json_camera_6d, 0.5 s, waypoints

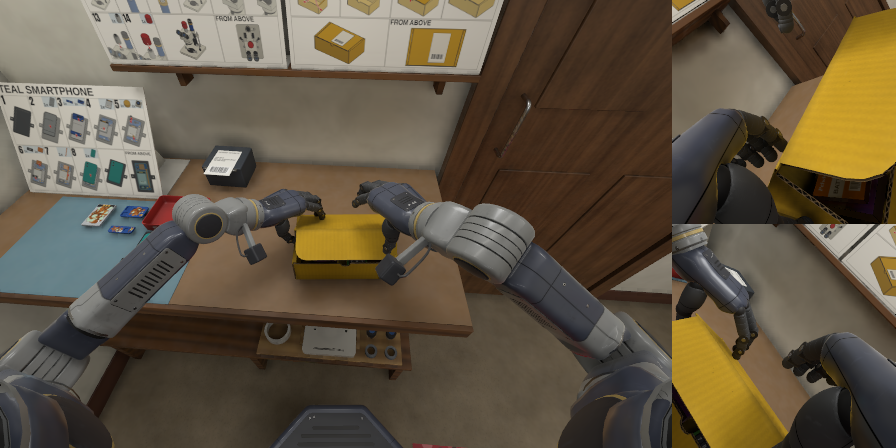R 69 2 518, -15 34 93, -49 -84 23, 91, tips 15 -6 125, 21 99 126, 4 99 125, -13 99 122, -28 99 105. L -68 7 628, 30 41 86, -72 69 -8, 64, tips 15 -8 124, 21 -88 125, 4 -86 125, -12 -87 122, -28 -88 109. Base. Head 0 50. Camera 586, 0 -64 -77
{"right": {"position": [0.069, 0.002, 0.518], "rotation": [-0.861, 0.420, -0.288, -0.487, -0.843, 0.228], "gripper": 0.091, "thumb": [0.015, -0.006, 0.125], "index": [0.021, 0.099, 0.126], "middle": [0.004, 0.099, 0.125], "ring": [-0.013, 0.099, 0.122], "little": [-0.028, 0.099, 0.105]}, "left": {"position": [-0.068, 0.007, 0.628], "rotation": [0.626, 0.597, -0.502, -0.721, 0.688, -0.080], "gripper": 0.064, "thumb": [0.015, -0.008, 0.124], "index": [0.021, -0.088, 0.125], "middle": [0.004, -0.086, 0.125], "ring": [-0.012, -0.087, 0.122], "little": [-0.028, -0.088, 0.109]}, "base": [0.000, 0.000, 0.000], "head": [-0.001, 0.871]}

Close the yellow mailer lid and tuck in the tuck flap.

{"right": {"position": [0.045, 0.003, 0.517], "rotation": [-0.912, 0.314, -0.266, -0.385, -0.877, 0.286], "gripper": 0.090, "thumb": [0.015, -0.006, 0.125], "index": [0.021, 0.099, 0.126], "middle": [0.004, 0.099, 0.125], "ring": [-0.013, 0.099, 0.122], "little": [-0.028, 0.099, 0.106]}, "left": {"position": [-0.067, 0.012, 0.635], "rotation": [0.625, 0.600, -0.499, -0.721, 0.688, -0.076], "gripper": 0.068, "thumb": [0.015, -0.002, 0.124], "index": [0.021, -0.085, 0.125], "middle": [0.004, -0.086, 0.125], "ring": [-0.012, -0.088, 0.122], "little": [-0.028, -0.089, 0.109]}, "base": [0.000, 0.000, 0.000], "head": [-0.002, 0.871]}
